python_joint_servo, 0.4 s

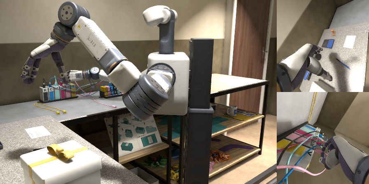R joints 46 52 -26 65 104 -26 -127, 767 -508 139, 90 -38 -21, 41 91 10, 0, tips 17 38 106, 20 54 109, 7 45 62, -10 43 56, -22 42 51. L joints 98 88 -53 108 91 -98 20, 419 461 314, 0 0 -100, -100 0 0, 96, tips 15 12 123, 21 -106 124, 4 -106 125, -13 -107 122, -28 -104 102. Torso joints 575. Base. Camera 38 1239 458, 11 -97 -22, -99 -12 0
right.servo_j([0.796, 0.900, -0.445, 1.130, 1.822, -0.450, -2.214])
right.gripper.move(0.000)
right.move_thumb(0.017, 0.038, 0.106)
right.move_index(0.020, 0.054, 0.109)
right.move_middle(0.007, 0.045, 0.062)
right.move_ring(-0.010, 0.043, 0.056)
right.move_little(-0.022, 0.042, 0.051)
left.servo_j([1.703, 1.529, -0.924, 1.881, 1.592, -1.704, 0.348])
left.gripper.move(0.096)
left.move_thumb(0.015, 0.012, 0.123)
left.move_index(0.021, -0.106, 0.124)
left.move_middle(0.004, -0.106, 0.125)
left.move_ring(-0.013, -0.107, 0.122)
left.move_little(-0.028, -0.104, 0.102)
torso.move(0.575)
base.move(0.000, 0.000, 0.000)

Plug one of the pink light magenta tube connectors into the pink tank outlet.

right.servo_j([0.775, 0.880, -0.422, 1.105, 1.841, -0.459, -2.269])
right.move_thumb(0.020, 0.055, 0.096)
right.move_index(0.023, 0.036, 0.096)
right.move_little(-0.021, 0.041, 0.051)
left.servo_j([1.704, 1.520, -0.924, 1.878, 1.587, -1.709, 0.351])
